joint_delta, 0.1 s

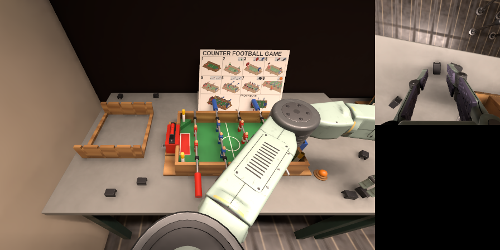R joints 36 97 89 68 83 94 65, 436 -595 65, -1 0 -100, -17 98 0, 42. Torso joints 618. Base. Head 0 46. Camera 237 0 548, 69 0 -72, 0 -100 0

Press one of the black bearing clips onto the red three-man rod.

R501497503500502497501500 B500500500 E500500
